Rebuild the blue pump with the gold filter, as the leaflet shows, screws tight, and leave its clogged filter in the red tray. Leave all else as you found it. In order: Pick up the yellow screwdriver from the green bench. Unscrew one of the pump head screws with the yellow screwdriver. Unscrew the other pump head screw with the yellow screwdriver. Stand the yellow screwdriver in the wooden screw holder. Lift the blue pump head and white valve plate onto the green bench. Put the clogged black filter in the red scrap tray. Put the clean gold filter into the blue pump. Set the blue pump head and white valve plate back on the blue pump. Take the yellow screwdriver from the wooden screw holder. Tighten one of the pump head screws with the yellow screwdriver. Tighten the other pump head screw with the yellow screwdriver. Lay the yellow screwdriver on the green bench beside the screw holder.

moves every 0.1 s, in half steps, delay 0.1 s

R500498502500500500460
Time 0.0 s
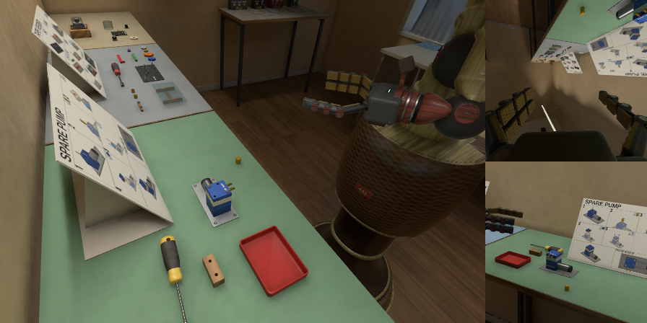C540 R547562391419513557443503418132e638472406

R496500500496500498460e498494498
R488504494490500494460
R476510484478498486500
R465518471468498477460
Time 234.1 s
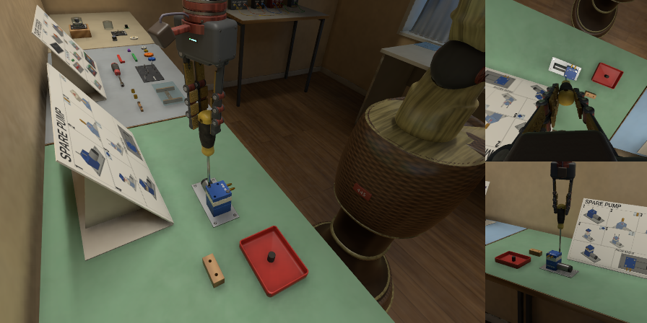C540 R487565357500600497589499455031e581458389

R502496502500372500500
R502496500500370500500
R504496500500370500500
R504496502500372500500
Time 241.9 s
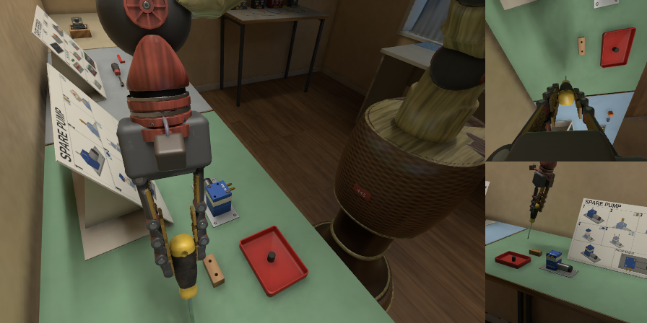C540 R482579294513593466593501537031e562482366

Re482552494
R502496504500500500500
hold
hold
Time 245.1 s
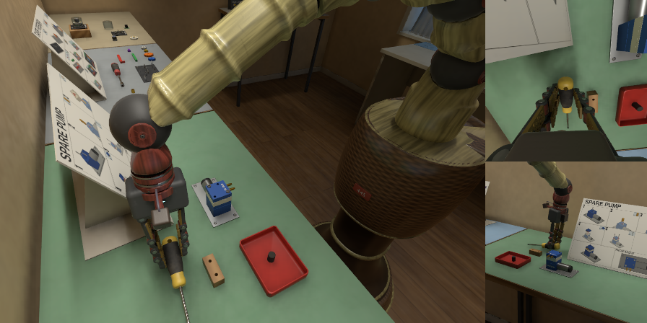C540 R471620319505599488592500538032e551501366

R500518504
hold
R500502502502500502500
hold
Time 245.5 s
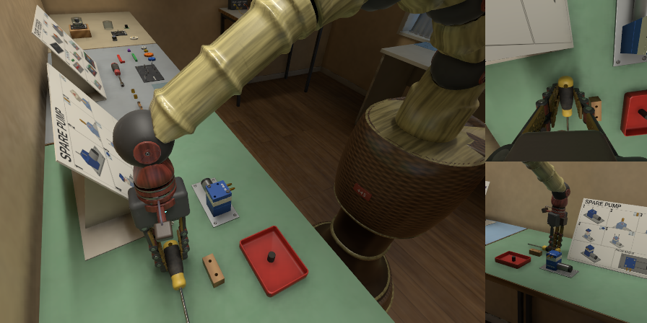C540 R471623319504599491593500538031e551502365

hold
R502496502500500500500
hold
hold
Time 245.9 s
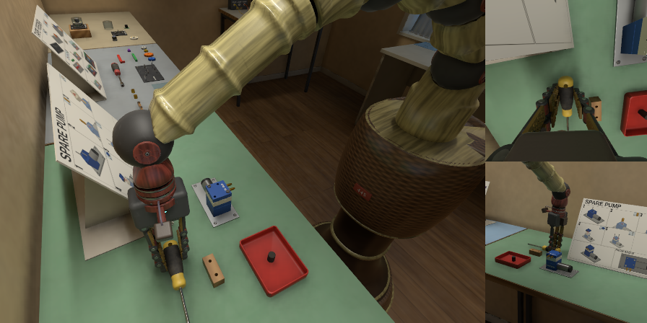C540 R471623319504600491592499538031e551502365

hold
hold
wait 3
R502496502500500500527
hold
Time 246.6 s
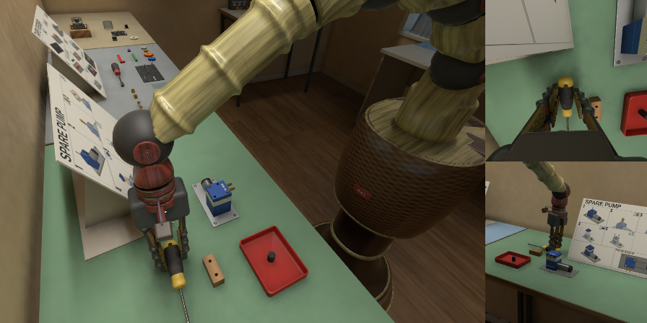C540 R471623319504600491592499538031e551502365

hold
hold
hold
hold
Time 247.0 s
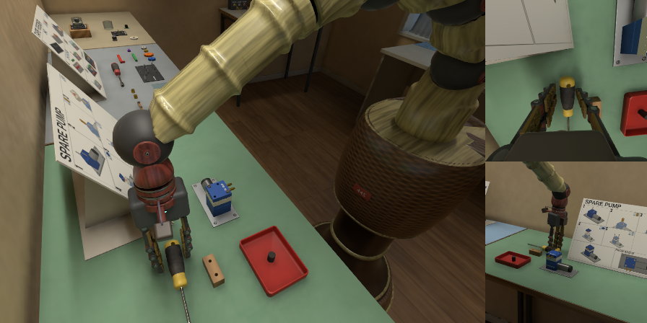C540 R471623319504600491592499538052e551502365

hold
hold
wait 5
R502496500502500502500
hold
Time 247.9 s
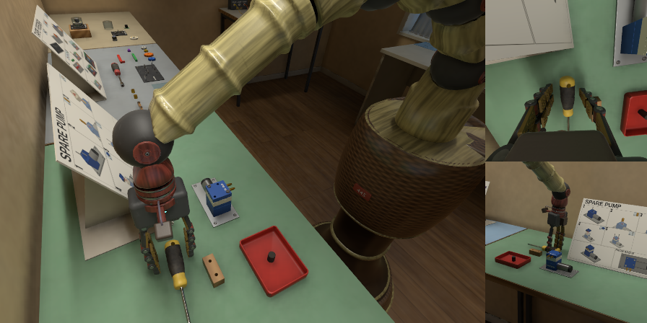C540 R471623319504600492592500538058e551502365

hold
hold
R500490502
R500478504
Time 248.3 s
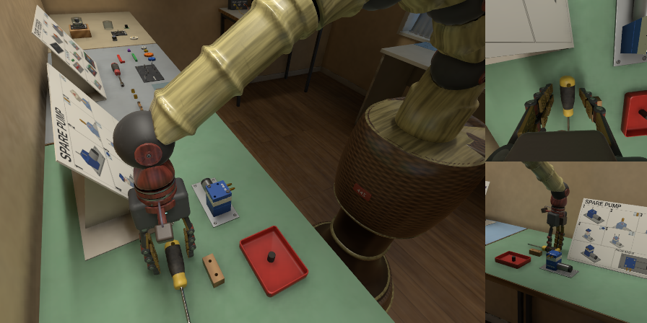C540 R471622319504600492592500538058e551501365

R502456504498502502500
R508438506498502504500
R520424510496500514500
R530418517494500522500
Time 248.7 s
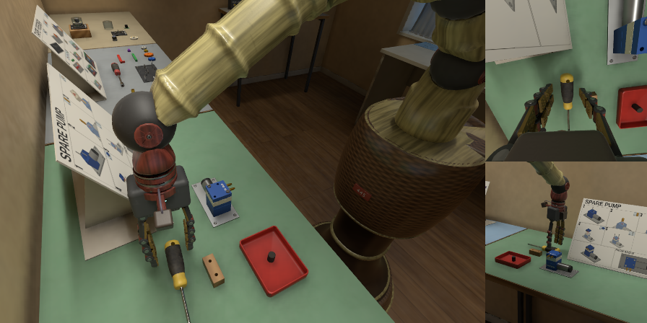C540 R472612320499600490593504538058e556492367

R542412521491500530500
R546410523491502532500
R548414523491502534500
R542420523491502532500
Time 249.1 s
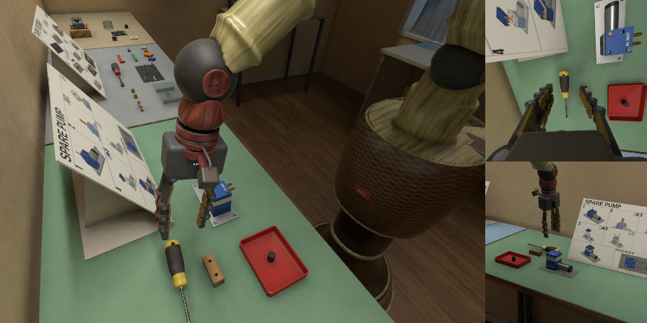C540 R480595324477596484589527536058e575471375

R534438519494500524500
R522456514496500516500
R510478506498500508500
hold
